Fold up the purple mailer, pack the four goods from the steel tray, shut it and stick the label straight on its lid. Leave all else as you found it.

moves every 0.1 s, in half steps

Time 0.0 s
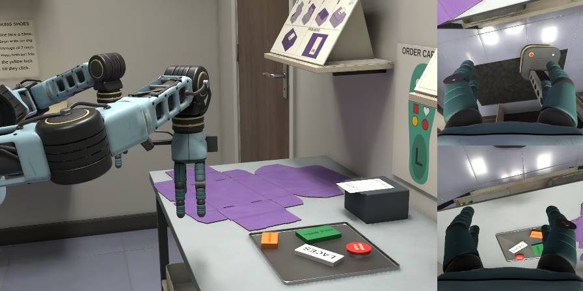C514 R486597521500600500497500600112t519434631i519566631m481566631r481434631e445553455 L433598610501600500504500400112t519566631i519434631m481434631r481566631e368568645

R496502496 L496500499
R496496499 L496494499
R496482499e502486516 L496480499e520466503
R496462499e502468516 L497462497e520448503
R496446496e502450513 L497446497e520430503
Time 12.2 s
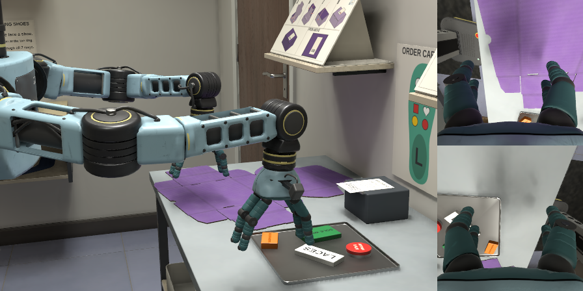C514 R524612512491600497406491467112t519434631i519566631m481566631r481434631e454557478 L485612625492600497594509532112t519566631i519434631m481434631r481566631e425562667

B517570521
B518570520
B517569520
B517566520
B516562519
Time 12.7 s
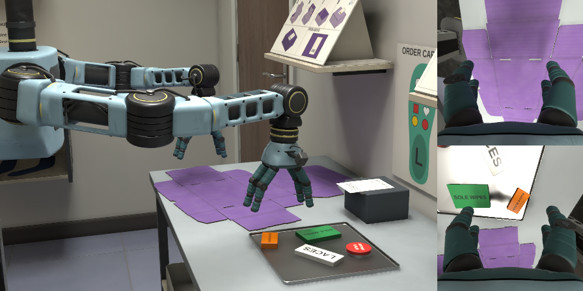C514 R531612561492600496409491460112t519434631i519566631m481566631r481434631e464557521 L484612670492600496592509539112t519566631i519434631m481434631r481566631e421562708

B514556517
B512550514
B511542512
B509534510
B507525508
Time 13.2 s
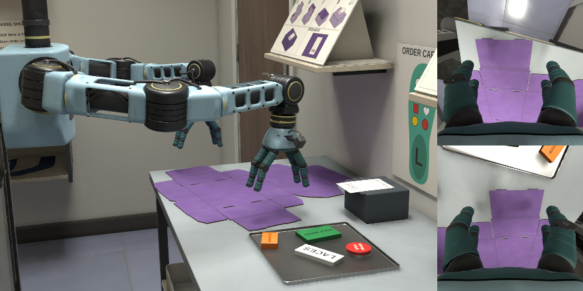C514 R534612592492600496411491456112t519434631i519566631m481566631r481434631e469557551 L482612699492600496590509543112t519566631i519434631m481434631r481566631e417562736

B504516505
hold
hold
hold
hold
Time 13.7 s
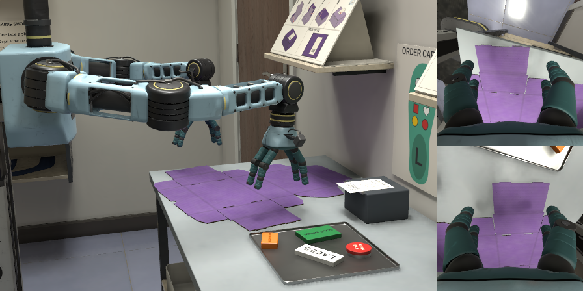C514 R534612595492600496411491456112t519434631i519566631m481566631r481434631e469557556 L481612701492600496590509544112t519566631i519434631m481434631r481566631e416562740

hold
hold
hold
hold
hold
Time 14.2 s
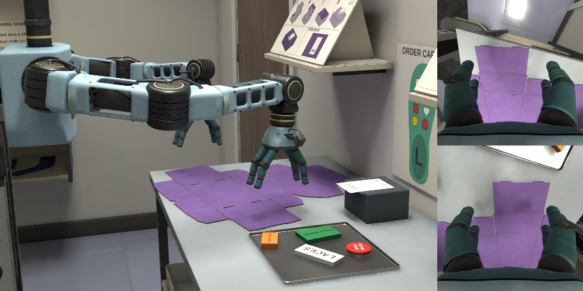C514 R534612595492600496411491456112t519434631i519566631m481566631r481434631e469557556 L481612702492600496590509544112t519566631i519434631m481434631r481566631e416562740

R491522494 L496522496
R490542490 L497544492
R490560485500502500500 L497562489
R491566483 L498566487
R490568482 L497566486500502500500
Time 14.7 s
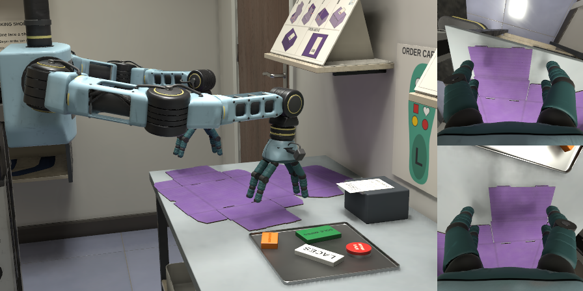C514 R533621593492600496411491456112t519434631i519566631m481566631r481434631e469560556 L482621700492600496590509544112t519566631i519434631m481434631r481566631e416565739

R490564485501502499500 L498564487
R490546487 L496546490
hold
L496510499
hold
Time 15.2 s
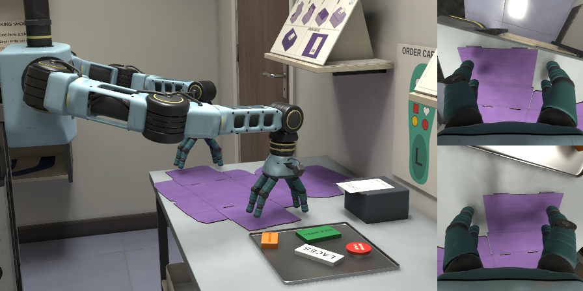C514 R533628591492600497410491457112t519434631i519566631m481566631r481434631e468563555 L482628699492600496590509543112t519566631i519434631m481434631r481566631e416568738

hold
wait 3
R492504500 L496504499
R492510500 L496510499
R493514499 L496514499
R493516499 L497516500
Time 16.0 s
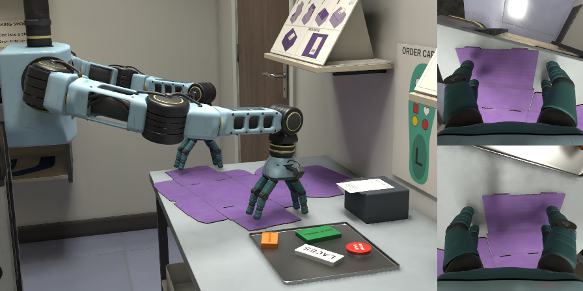C514 R533629592492600497410491457112t519434631i519566631m481566631r481434631e468564555 L482629699492600496590509543112t519566631i519434631m481434631r481566631e416569738

R493514499 L497516500
R492514500 L497516500
R493514499 L497516500
R493516499 L497518500
R494498500 L497500500
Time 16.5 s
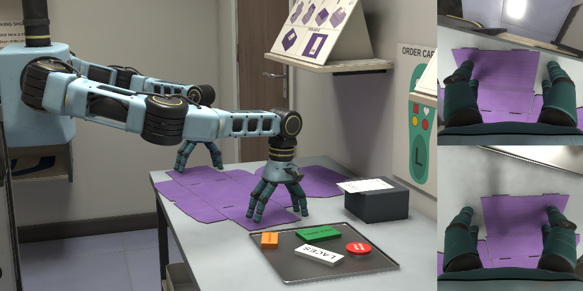C514 R533631591493600497410493457112t519433631i519566631m481566631r481433631e468565556 L482631699493600497590507543112t519567631i519434631m481434631r481567631e416569737

R494498500
hold
hold
Lt500499500r500499500
hold
R489500497499500501500r500501500 L493502499
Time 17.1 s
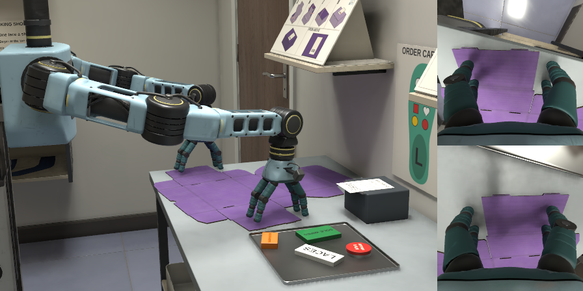C514 R533631592493600497410492457112t519434631i519566631m481566631r481434631e468564555 L482631699492600496590509543112t519566631i519434631m481434631r481566631e416569737

R477500492t500501500 L483502495r500499501
R466500486497502503500 L473502490
R456500482499504501500 L469502489500502500500t500499501
R452500483499506501500r500501501 L467502490500504500500
R446500484500506500500 L470502493499506501500
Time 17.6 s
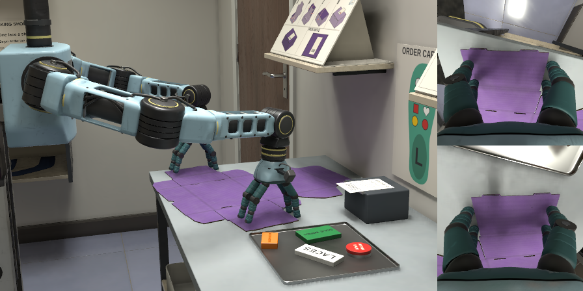C514 R527631589492600496409491459112t519434631i519566631m481566631r481433631e466565549 L477631697493600497591508542112t519566631i519434631m481434631r481567631e414569739

R440500484499506501500t500500501 L469502495500506503500
R436500482499508501500 L466502495500508503500r500498501
R432500481499508501500 L463502495499508501500
R428502479501510501500r500502501 L462502493499510501500r500497501
R423502478501510501500 L462502493499510501500
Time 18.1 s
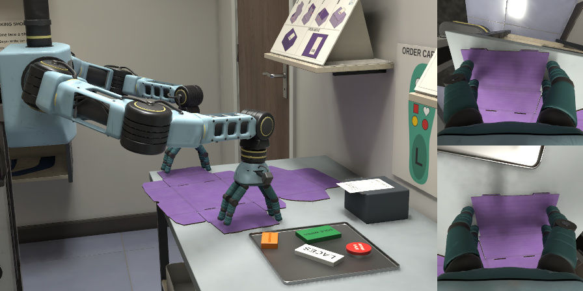C514 R516631586492600496407491463112t519434632i519566631m481566631r481433631e460564537 L472631696492600497592508537112t519566631i519434631m481434631r481567631e411569741

R421502478501510501500 L460502492500510500500
R419500480500510503500t500501500r500502501 L460502492500510500500
R419500480500510503500t500501499 L459502491499510501500
R421500481499510501500 L460502492500510503500r500498500
R423502481499510501500t500500499r500502500 L460502492500510503500
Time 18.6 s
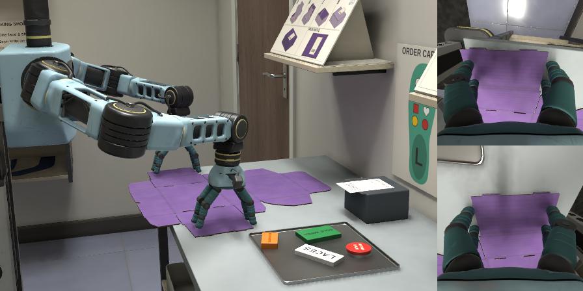C514 R499631581492600497405492471112t519435631i519566631m481566631r481434631e452563526 L464631694492600497595509530112t519566631i519434631m481434631r481566631e407569744

R426502481499510501500t500499500 L463502492501510501500
R431502482500508503500 L465502493500508500500
R438500484501508501500 L469502495500508500500
R446500486501506501500 L472502495499506501500
R457498489 L479498496499506501500
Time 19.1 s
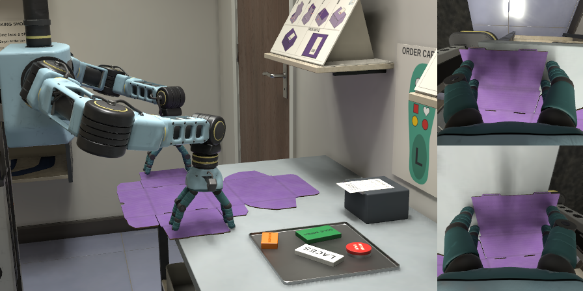C514 R487631578492600498403491476112t519434631i519566631m481566631r481435631e444561519 L458631693492600498597508525112t519566631i519434631m481434631r481565631e404569745

R474490495 L489490497r500500501
R490482499499502501500r500500501 L497482500
R501476501r500499500 L504476501t500500499r500501500
R493476499500500497500 L509476503500494503500
R462478490503500489500 L511476506497480506500
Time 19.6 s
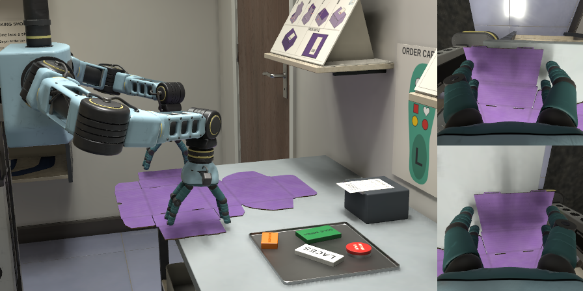C514 R485627577492600497403492477112t519434631i519566631m481566631r481434631e442559517 L458627693491600497596510525112t519565631i519434631m481434631r481565631e404568746

R440482486504500482500t500505500i500495500m500495500r500505500 L514476508494468509500t500501500
R445488488 L516476510492458511500
Rt500505500i500495500m500495500r500509500 L517478511492456511500
Rt500505500i500496500m500496500r500504500 L519478513490454513500
Rt500511500i500489500m500489500r500510500 L519480513490454513500
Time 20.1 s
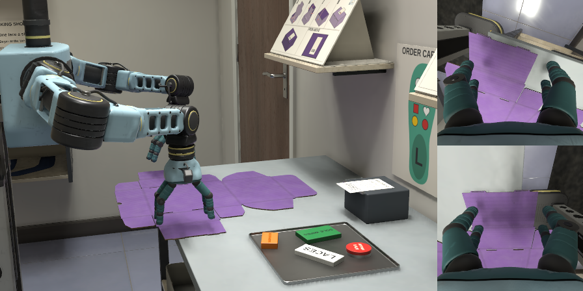C514 R478625576500600499403499477101t519442631i519559631m481559631r481442632e435555512 L462622695485598488585519550112t519566631i519434631m481434631r481566631e405567745

R499502499500500500500t500506502i500491502m500491502r500508502 L517478511490454513500
Rt500501500i500499500m500499500r500500499 L516478510490454513500
Rt500503499i500497499m500497499r500502499 L516478510492454511500
R497500500t500501499i500499499m500499499r500501499 L517478511493454513500
Rt500503499i500498499m500497499r500503499 L517478511492452514500
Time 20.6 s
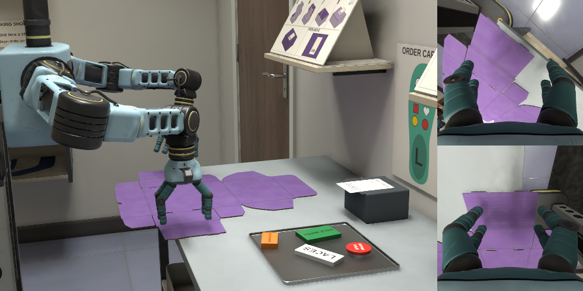C514 R478625576500600499403499477087t519448631i519552631m481552631r481448631e435555512 L466617697482596477562529572112t519566631i519434631m481434631r481566631e405566746

Rt500507501i500490501m500490501r500511501 L514480511492458511500
Rt500501500i500498500m500499500r500501500
L503494503497486503500
Ri500503499
hold
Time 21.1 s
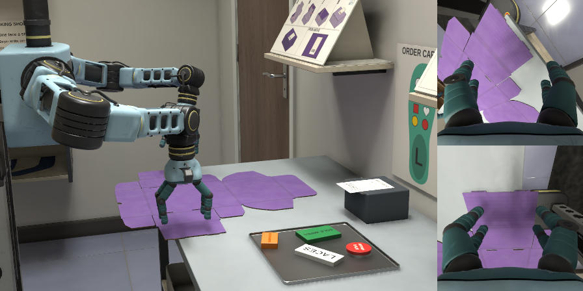C514 R478625576500600499403499477082t519450631i519549631m481549631r481451631e435555512 L468615698482594471549534580112t519566631i519434631m481434631r481566631e405566746

hold
hold
hold
L496502501
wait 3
R499520499 L513504501487492499500t500497500i500504500m500504500r500497500
R500538500 L528506503475482497500t500495502i500506502m500506502r500494502
R500546500500498500500 L542508502463476498500t500486504i500521505m500521505r500479505
R500538500 L547510501459472496500t500491500i500509500m500509500r500492500
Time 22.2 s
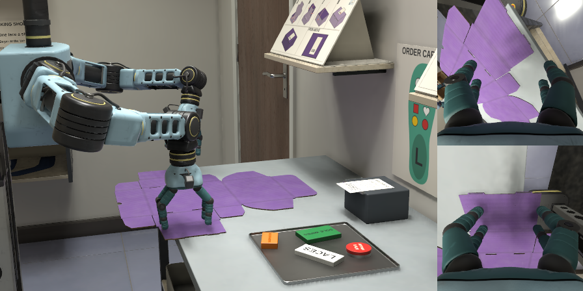C514 R478629576499600499403499477084t519450631i519550631m481550631r481450631e435557512 L471616698485590460543543579102t519560633i519442633m481442633r481558633e405567746

R496522499501500493500 L547510501459472496500t500498500i500505501m500505501r500495501
R494510497503500489500 L547510501459472496500t500492501i500514501m500514501r500487501
R493502499503500483500 L545508500460472495500t500500498i500498497m500498497r500499497
R493500499504500482500 L548508500460470495500t500502499i500495498m500495498r500505498
R493500499505500480500 L548510500460470495500t500494499i500509499m500509499r500492499
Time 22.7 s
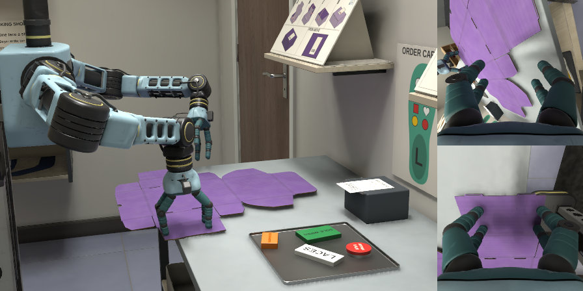C514 R478631576506600501403506476084t519450631i519550631m481550631r481450631e433556511 L482617697497575434530563571088t519554632i519449633m481449633r481550633e405572744

R493502499505500480500 L548512500459470496500t500493499i500505498m500505498r500497498
R491502497504500482500 L545510500458472495500t500492499i500507498m500507498r500494498
R491502497503500480500 L544510498458472495500t500492499i500506498m500506498r500494498
R493502496503500480500 L545510497459472496500t500498500i500504500m500504500r500497500
R494502497504500482500 L545510497459470496500t500489499i500517499m500517499r500484499
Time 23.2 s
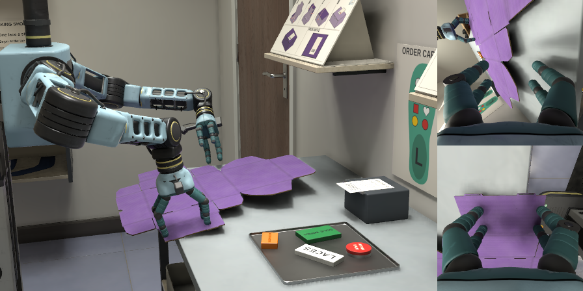C514 R477630576519598504405519477084t519450631i519550631m481550631r481450631e428553509 L492618697513553416520581555067t519543631i519459631m481459631r481542631e406579740

R494504497503500486500 L545510497459470496500t500496500i500505500m500505500r500495500
L544510495459470496500t500491500i500505500m500505500r500495500
L544510495459472496500i500503500m500503500r500496500
L541510495462472496500t500495500
L530508495472480497500t500497499i500505499m500505499r500495499
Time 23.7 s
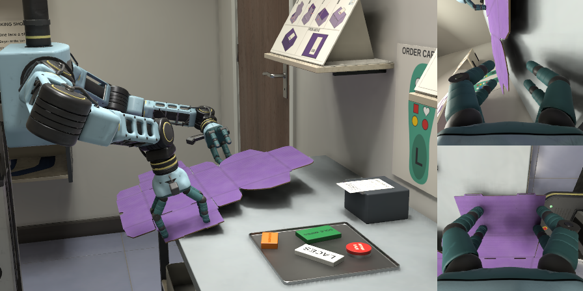C514 R477630576524597505406525477084t519450631i519550631m481550631r481449631e426552508 L503620697531527409513594533048t519533631i519469631m481469631r481532631e410586733

Rr500501499 Lt500491498i500514497m500514497r500486497
Lt500497499i500505499m500505499r500495499
Lt500501501i500497501m500497501r500502501
Rr500500501
hold
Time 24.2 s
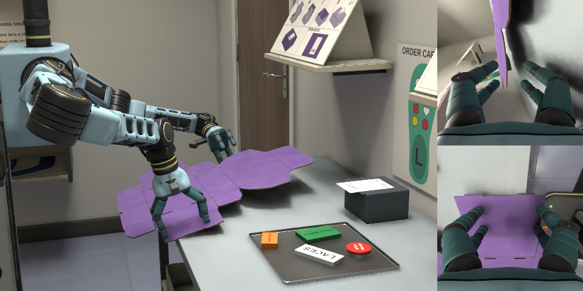C514 R477630576524597505406525477084t519450631i519550631m481550631r481450631e426552508 L506620696536521409513596527041t519530631i519472631m481472631r481528631e411587731

hold
hold
Rm500501500 L494498497
hold
Rr500500499
hold
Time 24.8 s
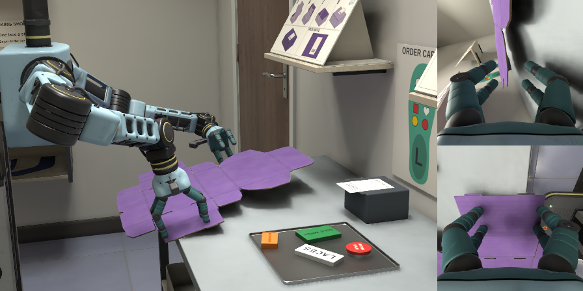C514 R477630576524597505406525477084t519450631i519550631m481550631r481450631e426552508 L506620696536521409513596527044t519530631i519470631m481470631r481529631e411587731

hold
R499504499 L498498479t500497499i500503499m500503499r500496499
L504498459t500494498i500509498m500509498r500491498
L508500443t500495500i500505500m500505500r500495500
Rm500501500 L509500436t500496501i500504501m500504501r500496501
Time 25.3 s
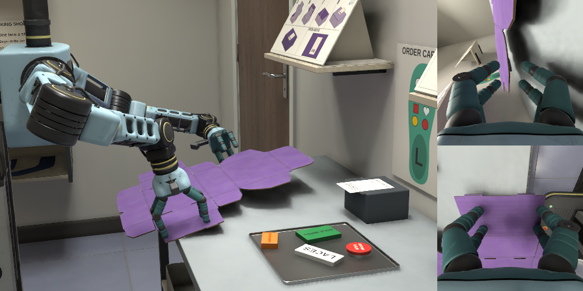C514 R477630576524597505406525477084t519450631i519550631m481550631r481450631e426552508 L507620691536521409513595527033t519525631i519476630m481476630r481523631e411588730

L509500436t500497501i500503501m500503501r500497501
L508498438t500495500i500504500m500504500r500496500
L504498456t500497499r500496499
L500498475t500494499i500509498m500509498r500491498
Lt500499500i500503500m500503500r500497500
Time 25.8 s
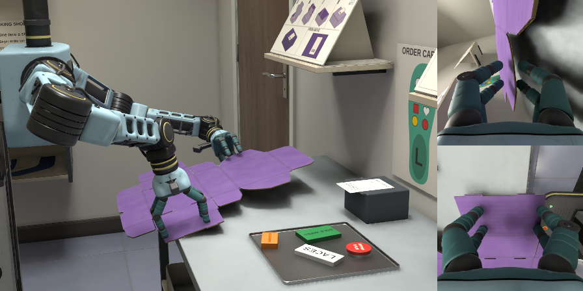C514 R477630576524597505406525477084t519450631i519550631m481550631r481450631e426552508 L509620681536521409513596527020t519519630i519483630m481483630r481517630e413589727

Rt500501500 Lt500496499i500506498m500506498r500494498
Lt500497501i500503501m500503501r500497501
Rm500501501r500500501
Lt500497501i500502501m500502501r500498501
Lt500495500i500504501m500504501r500496501
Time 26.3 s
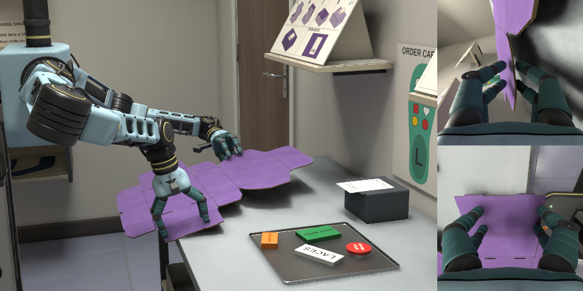C514 R477630576524597505406525477083t519450631i519550631m481550631r481450631e426552508 L509620681536521409513596527012t519515631i519487631m481487631r481513631e413589727

Lt500495500i500504500m500504500r500496500
Rt500499500 Lt500495500i500505500m500505500r500495500
Lt500495500i500505500m500505500r500495500
Lt500495500i500505500m500505500r500495500
R499506499m500501500 Lt500499499i500501499m500502499r500498499
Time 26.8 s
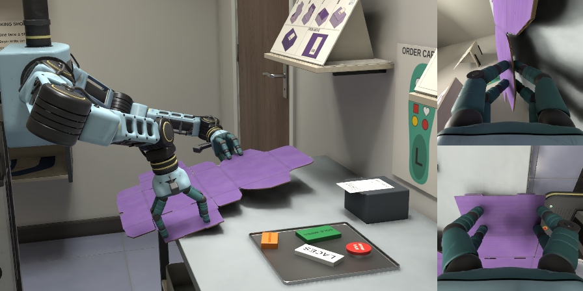C514 R477630576524597505406525477084t519450631i519550631m481550632r481450631e426552508 L509620682536521409513596527001t519508632i519492632m481491632r481508632e413589727

Rr500500499 Lt500496498i500506497m500506497r500493497
Lt500493496i500511494m500511494r500489494
Rm500501499 Lt500492496i500513493m500513493r500487493
Li500512494m500512494
hold
Rt500501500
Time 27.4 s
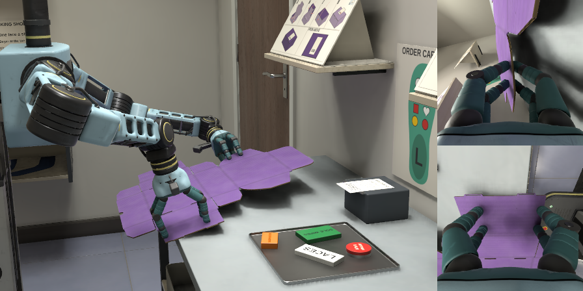C514 R477630576524597505406525477084t519450631i519550631m481550631r481450630e426552508 L509620681536521409513596527000t519507630i519493630m481493630r481507631e413589727

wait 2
R500506500499500507500 L494498500504502490500
R503508500496500516500m500501501r500500501 L493494499507504479500
R506512500495500526500 L490490499512506467500
R506512500495500528500i500500501 L486486497515508459500
R506514500493500530500 L483486497519510455500
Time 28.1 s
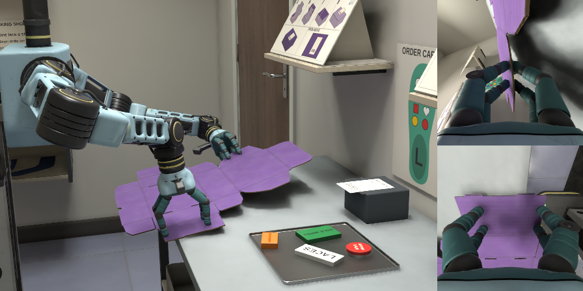C514 R478631576513599503404514477084t519450631i519550631m481551631r481450631e430554510 L509619681537521409527591531000t519507630i519492630m481493630r481508631e411590728

R503516500493500530500r500499500 L479484496519512452500
R503516500493500524500 L473476493519512452500
R500514500495500517500 L469466492518512453500
R499514499496502513500t500499500i500500499 L465458490518512453500t500496498m500509496
R497516497497502511500m500499500 L459456491518512453500
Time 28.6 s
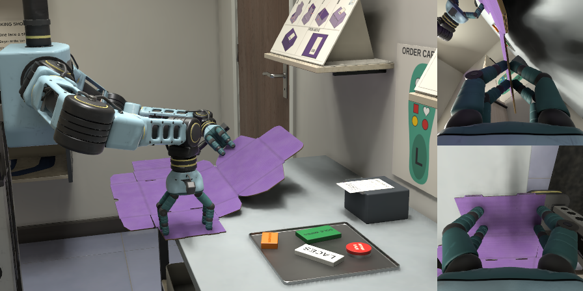C514 R478631576499600499403499476084t519450631i519550631m481551631r481450631e436558513 L504613680537521409556573539000t519505630i519490631m481495630r481509631e406590732

R497516497 L457460489519512452500
L456462488519512452500i500516493
Rr500499501 L453464488518512453500
Rt500501501i500500501 L450466485518512453500i500517492m500508497
L448470485519512455500
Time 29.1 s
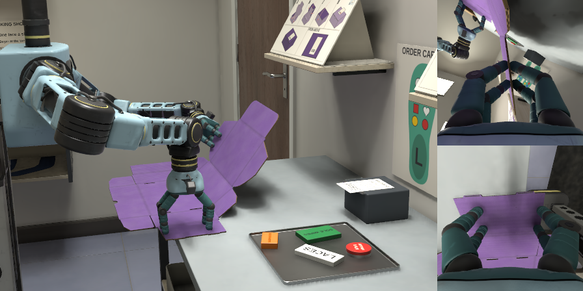C514 R478631576498600499403498476085t519449631i519550631m481551631r481450631e436558513 L496605678537520410578546543000t519506630i519491631m481495630r481509631e397590737

L445474485521514453500i500516492m500507497
L443478484519514455500r500485494
L443482484519514455500
L442486482519512455500
Rr500498501 L440490481521512453500
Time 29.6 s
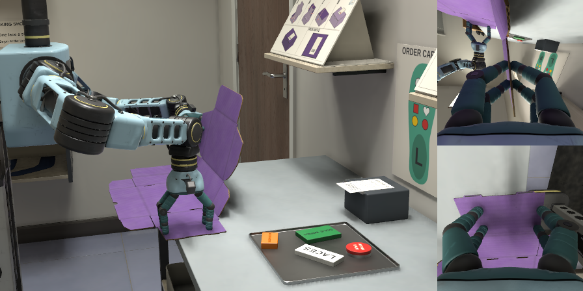C514 R478631576498600499403498477084t519450631i519550631m481551631r481451631e436558513 L485601676537521409591513540000t519506630i519492631m481495630r481509631e387589741

L439496482519512452500
L439502482521512453500
L439506482519512455500
L439510482519512455500
Rt500502500 L440516481519512455500
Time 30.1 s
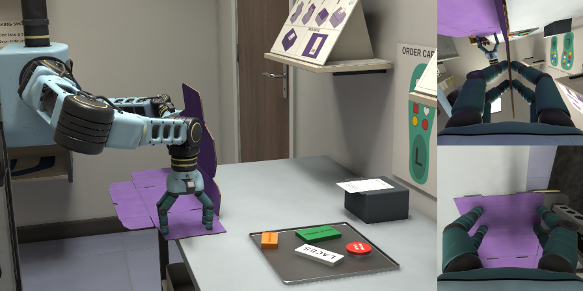C514 R478631576498600499403498477085t519449631i519550631m481551631r481450631e436558513 L472600673537520409592478533000t519507630i519492631m481495630r481509631e376589743

L440520481519512455500
Rr500498501 L442526482521512453500
L443528481521512453500
L446534484521510453500
L448540485521510456500
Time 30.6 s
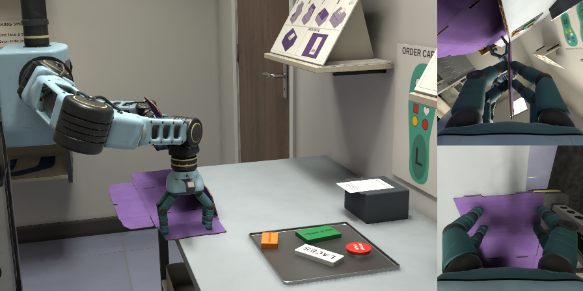C514 R478631576498600500403498477084t519450631i519550631m481551631r481450631e436558513 L461603670536520409581446521000t519507630i519492631m481495630r481509631e366588743

L452546486521510456500
L456550488521510456500
L459552488519510455500
L460554489521510453500
L463556489521510453500
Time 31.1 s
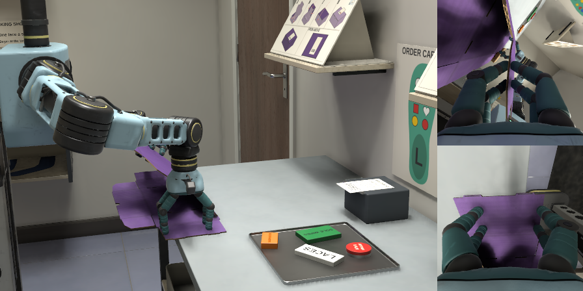C514 R478631576498600500403498477084t519450631i519550631m481551631r481449631e436558513 L451612667536520409561421507000t518507630i519493631m481493630r481507630e357590739

Rt500502501 L467554490519508457500
L479542493514506469500
Rr500499500
Rr500499500 L494514497
Rr500499500
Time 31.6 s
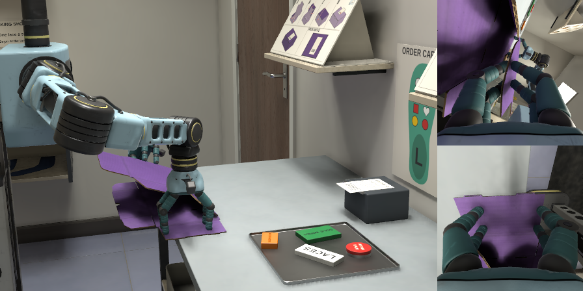C514 R478631576498600499403498477084t519450631i519550631m481551631r481450631e437558513 L447618666536520409543410497000t519508630i519493631m481492631r481507630e353592736

hold
Rt500502500
R497518497 L500506500t500494498m500511495r500487494
R500518500 L501506501 B499499500
R503516503r500499500 L504506504 B497498500
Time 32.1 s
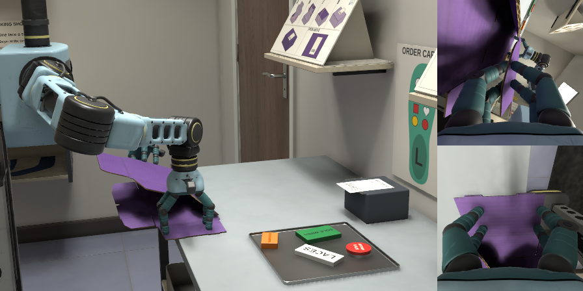C514 R478631576498600499403498477083t519451631i519550631m481551631r481450631e437558513 L447618666536520409543410497000t519508630i519493631m481492631r481507630e353592736

R506516506t501501500 L509504508 B495497500
R509516508e538516526 L511504511 B493496500
R513516513 L514504514 B492495499
R516516515r500500501 L517504517 B490494499
R519516518r500501501 L521504521 B489494499
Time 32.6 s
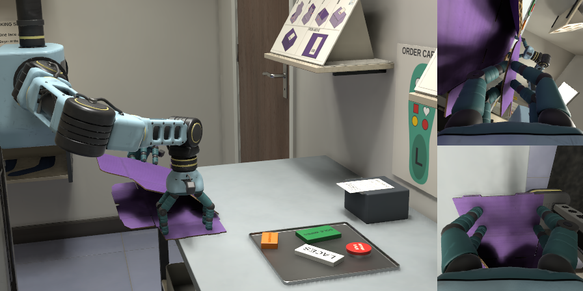C514 R478631576498600499403498476085t519449630i519550631m481551631r481448630e437559512 L447618666536520409543410497000t519508630i519493631m481492631r481507630e352593733

R520516520t500503501 L524504524 B488493500
R523516522 L526504525 B487492500
R526516525r500503502 L529504528 B486491499
R526516525t500504502r500504502 L529504528 B486491499
R527516527t500505502 L529504528 B486492499
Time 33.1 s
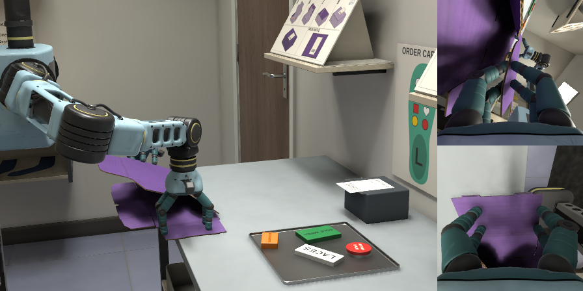C514 R478631576498600499403498476086t519448631i519550631m481551631r481447631e437562511 L446618665536520409543410497000t519508630i519493631m481492631r481507630e350594728

R529516525t500504502i500501500r500503502 L530504529 B486492499
R527518527t500506500i500494500m500494500r500508501 L530504529 B486492499
R526518525t500511501i500486501m500486501r500516501 L529504528 B486491500
R524518524497500509500t500517500i500477500m500478500r500525500 L527504527501498501500 B487492500
R520516520i500482499m500482499r500524500 L526504525 B488493500
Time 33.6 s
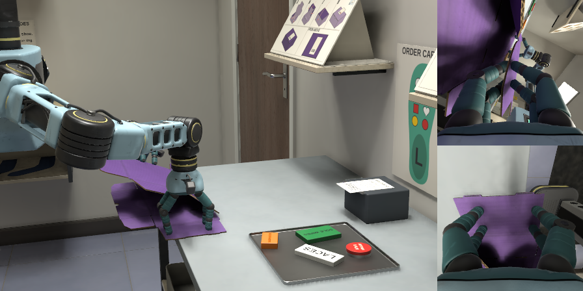C514 R478631576498600499403498476071t519452631i519539632m481539632r481451631e437564511 L446618665536520409543410497000t518508630i519493631m481492631r481507630e349595722

R516518518t500509500i500495499m500495499r500515500 L524504524 B489494499
R511518517t500501500i500506500m500506500r500507500 L521504521 B490494499
R509518514t500497501i500511501m500511501r500503501 L519504518 B492495499
R507518510t500497500i500511500m500511500r500501500 L517504514 B493496500
R506518508t500497501i500509500m500509500r500501501 L513504510 B495497500
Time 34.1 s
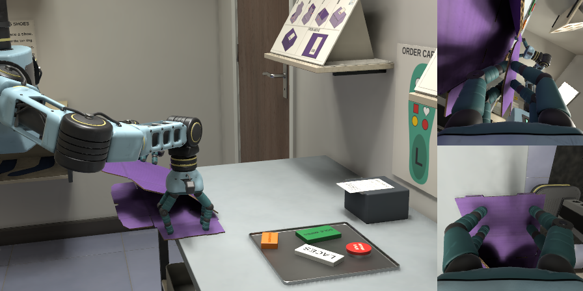C514 R478631576498600499403498477068t519456631i519539632m481540632r481453631e436566512 L446618666536521409543410496000t518508630i519493631m481492631r481507630e349595718

R504518504t500497500i500507499r500500501 L510504507
Rm500505500 B499499500
R501518501t500497500i500504499r500500501
Rt500496500m500503499r500499500
Ri500502500 Lt500495499i500514492m500512494r500488494
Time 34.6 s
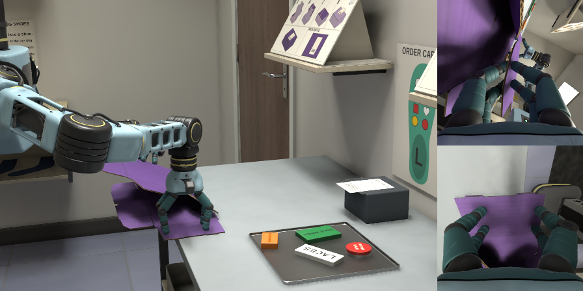C514 R478631576498600499403497477076t519455631i519547631m481547631r481453631e436566512 L446618666536521409543410496000t518508630i519493631m481492631r481507630e349596718

hold
Rm500501500r500498500
hold
Rm500501500
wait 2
R501504499500500500500i500501500 L511488500494496514500t500488494i500523485m500521488r500479488
L523476503490494527500t500480489i500533475m500531478r500468478
L531464505486490537500t500479488i500535472m500534475r500466475
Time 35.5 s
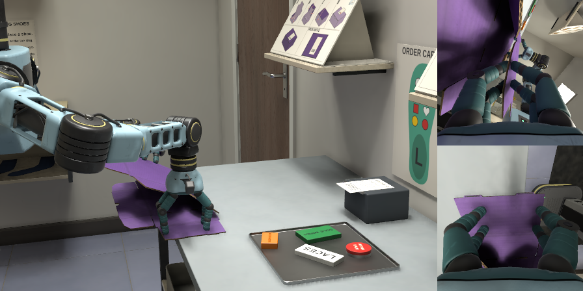C514 R478631576499600499403499478079t519454631i519549631m481548631r481452631e436566512 L448617666536521409547412499000t518507630i519494630m481493630r481506630e350595718

Rt500497500 L533462507485490541500
L534460508483488543500
L537462508482488544500i500535472r500467476
R496502499 L538464510483488545500
L540466508485488544500
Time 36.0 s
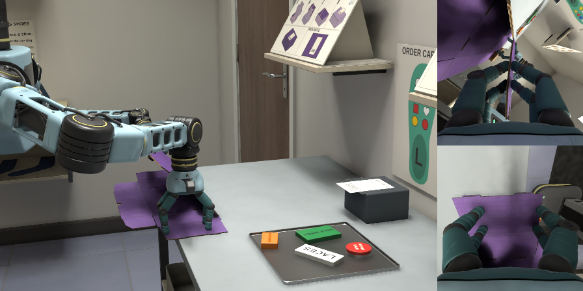C514 R478631576498600499403498478081t519451631i519549631m481548631r481450631e436566512 L455609668536520409571430512000t518507630i519494630m481494630r481506630e357592721

L541470509485488544500
L543472508486488543500
L544476509486488543500
L544478509486488543500
L547482509486488543500
